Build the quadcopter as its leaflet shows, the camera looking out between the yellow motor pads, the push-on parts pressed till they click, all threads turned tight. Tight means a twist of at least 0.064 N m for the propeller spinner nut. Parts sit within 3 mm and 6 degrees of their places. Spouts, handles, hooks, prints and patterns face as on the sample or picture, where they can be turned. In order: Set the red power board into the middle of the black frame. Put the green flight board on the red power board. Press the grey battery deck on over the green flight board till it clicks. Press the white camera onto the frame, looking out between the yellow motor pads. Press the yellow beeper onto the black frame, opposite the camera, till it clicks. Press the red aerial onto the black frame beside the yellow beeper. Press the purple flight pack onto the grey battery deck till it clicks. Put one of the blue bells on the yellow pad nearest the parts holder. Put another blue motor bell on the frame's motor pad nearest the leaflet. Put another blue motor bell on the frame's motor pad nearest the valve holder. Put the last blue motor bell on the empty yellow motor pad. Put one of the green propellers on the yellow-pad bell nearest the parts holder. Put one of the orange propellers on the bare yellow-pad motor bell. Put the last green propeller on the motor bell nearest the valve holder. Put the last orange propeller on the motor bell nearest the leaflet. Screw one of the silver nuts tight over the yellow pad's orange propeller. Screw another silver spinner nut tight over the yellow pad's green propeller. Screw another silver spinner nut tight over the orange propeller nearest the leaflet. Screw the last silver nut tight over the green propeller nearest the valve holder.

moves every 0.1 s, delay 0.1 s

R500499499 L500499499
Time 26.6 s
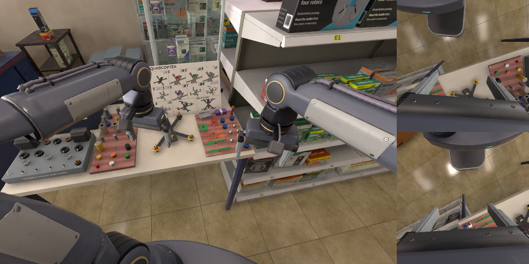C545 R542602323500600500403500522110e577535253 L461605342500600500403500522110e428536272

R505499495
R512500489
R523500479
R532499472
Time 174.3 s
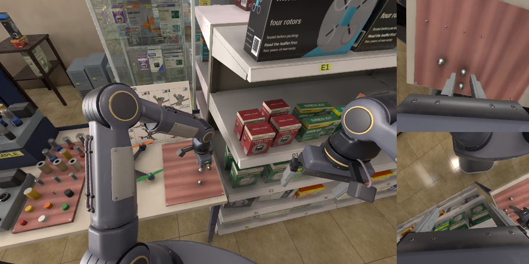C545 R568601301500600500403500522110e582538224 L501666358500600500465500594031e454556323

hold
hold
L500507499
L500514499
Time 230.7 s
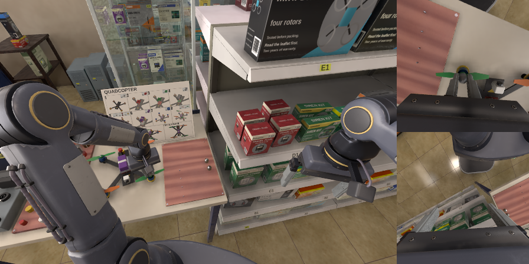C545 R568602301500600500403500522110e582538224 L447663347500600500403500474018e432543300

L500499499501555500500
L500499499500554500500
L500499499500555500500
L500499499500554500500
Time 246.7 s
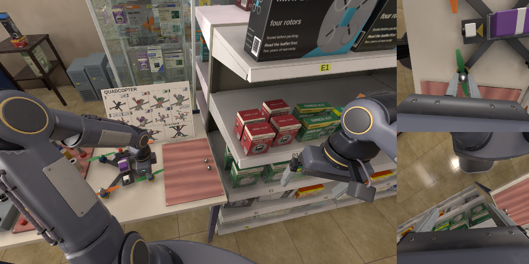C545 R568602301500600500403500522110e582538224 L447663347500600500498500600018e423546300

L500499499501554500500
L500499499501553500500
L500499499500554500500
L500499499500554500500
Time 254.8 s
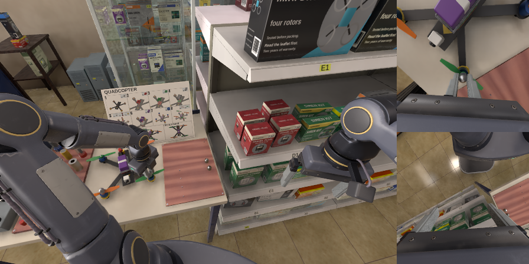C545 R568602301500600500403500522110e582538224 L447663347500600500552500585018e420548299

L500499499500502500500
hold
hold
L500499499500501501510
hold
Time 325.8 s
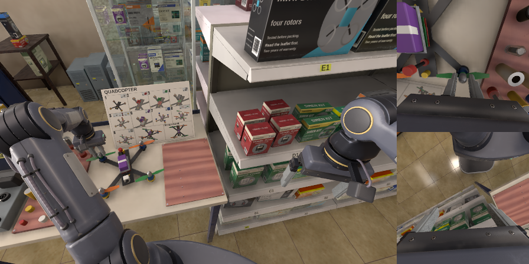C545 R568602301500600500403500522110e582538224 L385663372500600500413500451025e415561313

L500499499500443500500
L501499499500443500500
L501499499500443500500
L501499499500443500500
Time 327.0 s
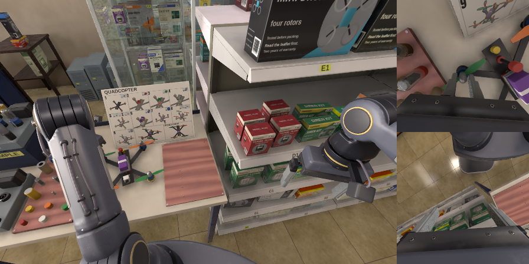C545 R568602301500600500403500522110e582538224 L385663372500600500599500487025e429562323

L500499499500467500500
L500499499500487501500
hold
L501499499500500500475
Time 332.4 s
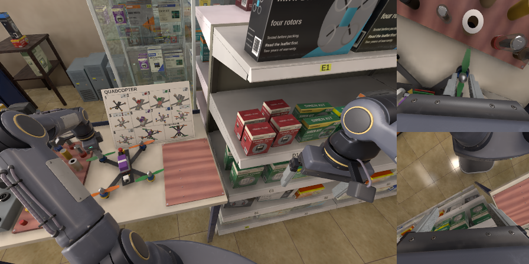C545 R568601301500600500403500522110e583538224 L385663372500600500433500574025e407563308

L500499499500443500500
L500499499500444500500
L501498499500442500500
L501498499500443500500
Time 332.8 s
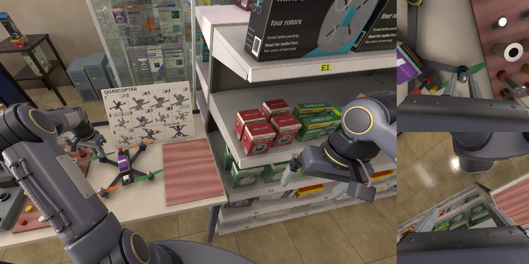C545 R568601301500600500403500522110e583538224 L385663372500600500400500501025e411561311

L501499498500444500500
L501499499500443500500
L500499499500443500500
L500499499500443500500
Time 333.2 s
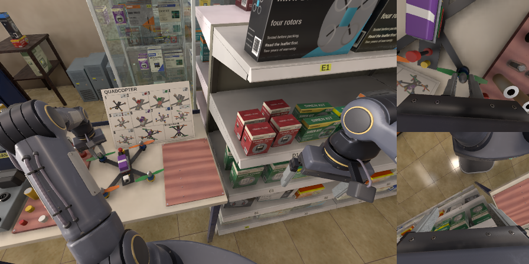C545 R568601301500600500403500522110e582538224 L384662372500600500439500420025e416560314

L500499499500443500500
L501499499500442500500
L501499499500443500500e508499505
L500499499501443500500
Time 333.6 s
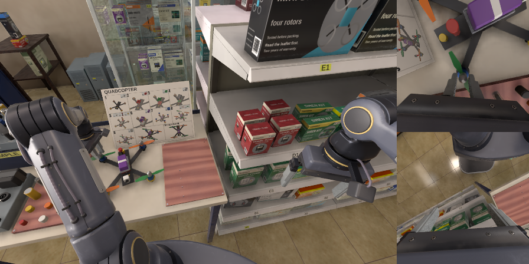C545 R568602301500600500403500522110e582538224 L385663372500600500508500400025e420560317

L500499499501443500500
L501499498500443500500
L501499499500444500500
L500499499500443500500
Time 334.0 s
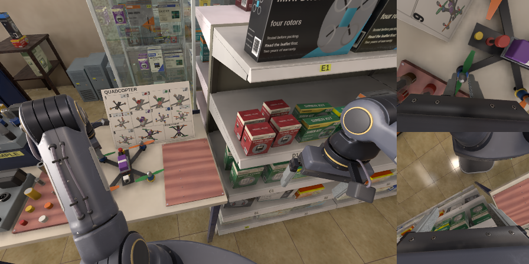C545 R568602301500600500403500522110e582538224 L385663372500600500585500447025e425561320

L500499499500444500500
L500499499500442500500
L500499499500447500500
L501499499500467500500
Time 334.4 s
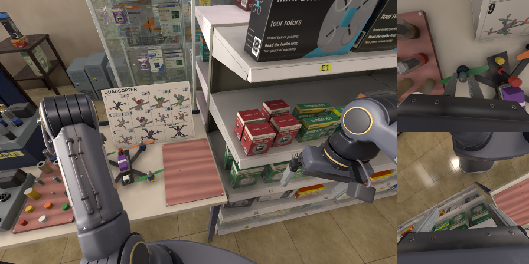C545 R568602301500600500403500522110e582538224 L384663371500600500598500522025e430562324

hold
hold
L500499499500500500475
L500499499
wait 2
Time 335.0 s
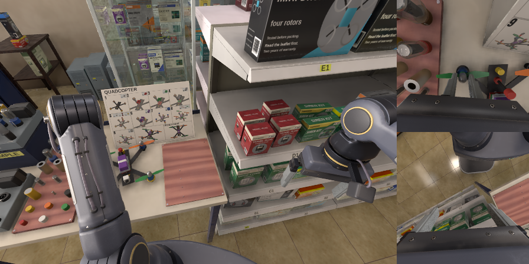C545 R568602301500600500403500522110e582538224 L385663372500600500596500527025e431562324

hold
hold
hold
hold
L500499499500523500500
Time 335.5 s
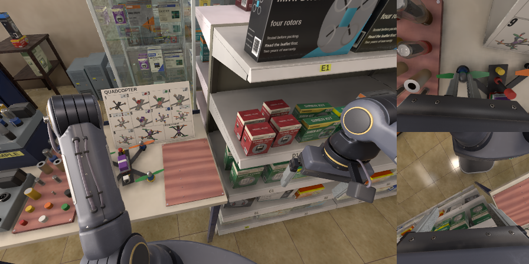C545 R568602301500600500403500522110e582538224 L385663372500600500596500526017e431562324

L500499499500545500500
L500499499501555500500
L500499499501555500500
L501499499500556500500
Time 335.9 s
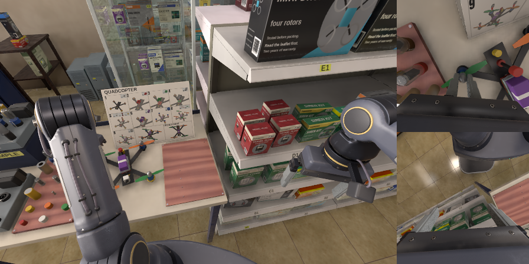C545 R568602301500600500403500522110e582538224 L385663372500600500590500456017e426561321

L501499499500555500500
L501499499500555500500
L500499499500555500500
L500499499500554500500
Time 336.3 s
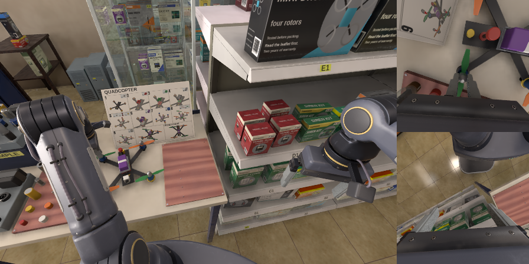C545 R568602301500600500403500522110e582538224 L385663372500600500531500405017e422560318

L500499499500556500500
L500499499500556500500
L500499499500555500500
L500499499500556500500
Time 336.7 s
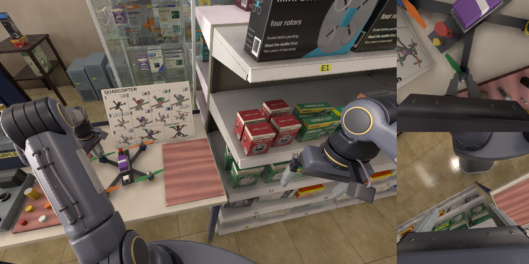C545 R568602301500600500403500522110e582538224 L385663372500600500453500412017e417561315

L500499499500557500500
L500499499500555500500
L501499499500555500500
L501499499500555500500
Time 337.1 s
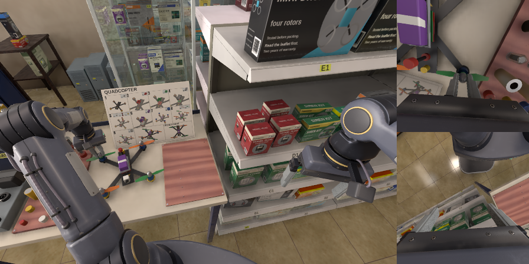C545 R568602301500600500403500522110e582538224 L385663372500600500403500475017e413561312

L501499499500555500500e487504492
L500499499500556500500
L500499499500556500500
L500499499500556500500
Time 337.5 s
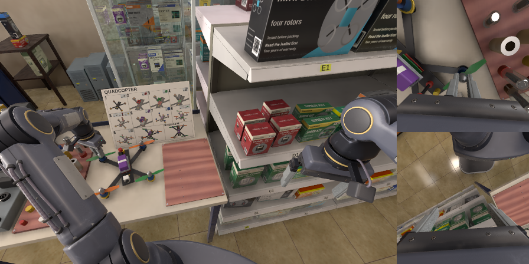C545 R568602301500600500403500522110e582538224 L385663372500600500415500552017e408563309

L501499499500554500500
L501499499500547500500
L501499499500537500500
L500499499500529500500
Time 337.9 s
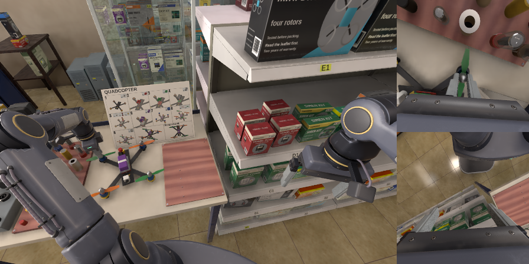C545 R568602301500600500403500522110e583538224 L385663372500600500466500594017e405564307

L500499499500523500500
L500499499500516500500
L500499499500511500500
hold
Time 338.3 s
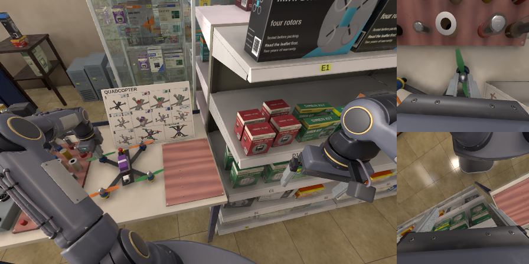C545 R568602301500600500403500522110e582538224 L385663372500600500491500600017e404565307

L501499499501502500500
hold
hold
L501499499500507500500
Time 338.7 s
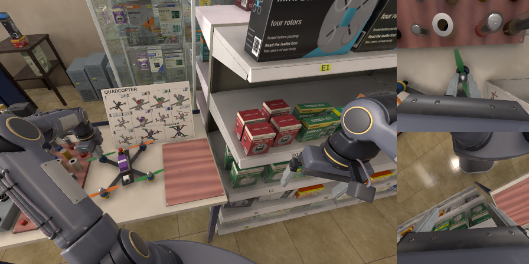C545 R568602301500600500403500522110e583538224 L385663372500600500493500600017e404565306

L501499499500513500500
L500499499500515500500
L500499499500516500500
L500499499500517500500
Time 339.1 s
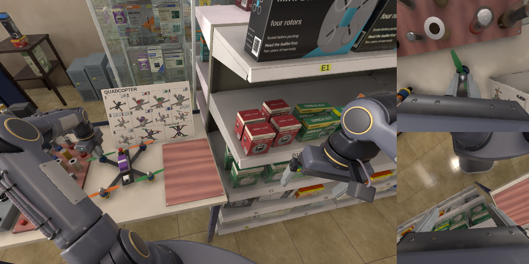C545 R568602301500600500403500522110e583538224 L385663372500600500512500599018e403565306

L501499499501517500500
L500499499501516500500
L501499499500515500500
L501499499500510500500
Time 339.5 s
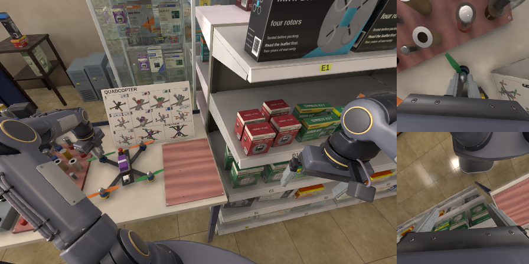C545 R568602301500600500403500522110e583538224 L385663372500600500534500594018e402566305

hold
hold
L500499499500501500510
hold
hold
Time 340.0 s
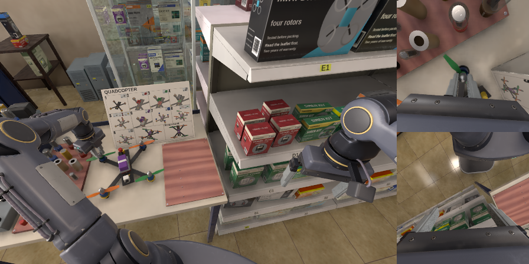C545 R568602301500600500403500522110e582538224 L385663372500600500537500593018e401566305

hold
hold
hold
L501487498
L501474498
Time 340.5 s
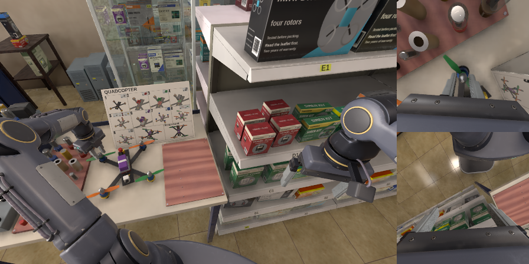C545 R568602301500600500403500522110e583538224 L385663372500600500538500593028e402565305

L502461497
L504455494
L506453491
L508457488
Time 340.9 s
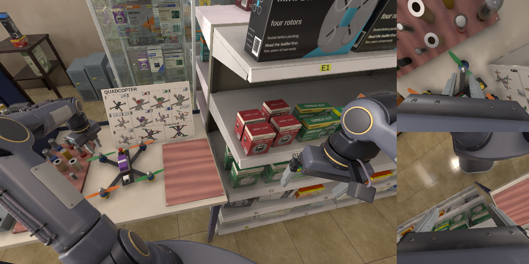C545 R568602301500600500403500522110e583538224 L385646370500600500538500593028e406557299

L510464485
L512469481
L515476477
L517480473
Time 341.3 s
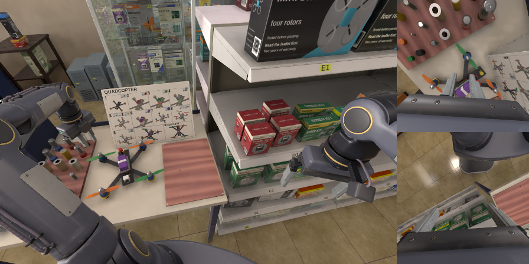C545 R568602301500600500403500522110e583538224 L390631364500600500538500593028e411549290

L520485468
L523488463
L523491464
L520492469
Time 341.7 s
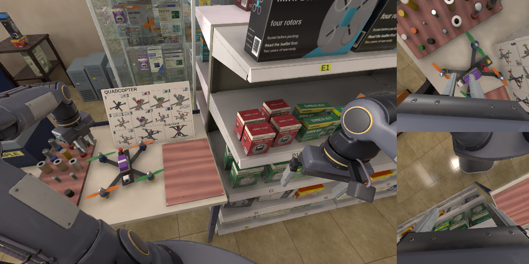C545 R568602301500600500403500522110e582538225 L399626350500600500538500593028e421540278

L513495479
L508497487
L503498493
hold
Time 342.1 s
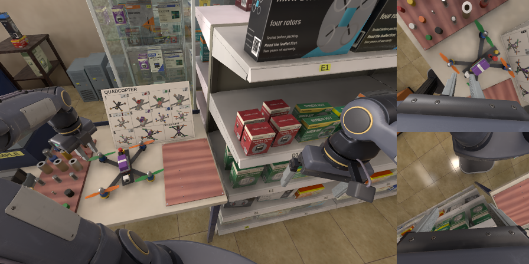C545 R568602301500600500403500522110e582538225 L404624342500600500538500593028e425537272

hold
hold
hold
hold
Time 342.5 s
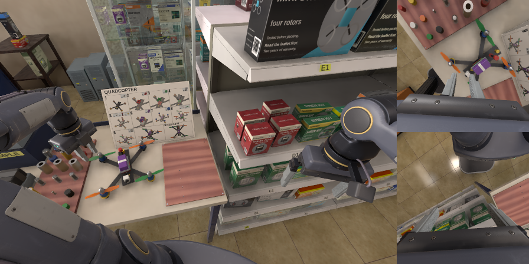C545 R568602301500600500403500522110e582538225 L404624342500600500538500593028e425537272

hold
hold
hold
hold
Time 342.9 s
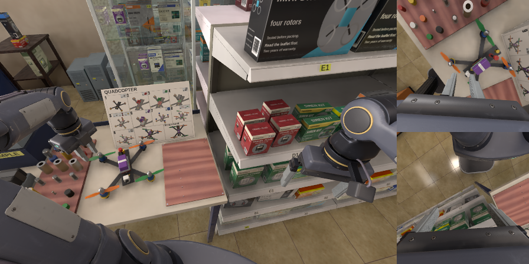C545 R568602301500600500403500522110e582538225 L404624342500600500538500593028e425537272

done
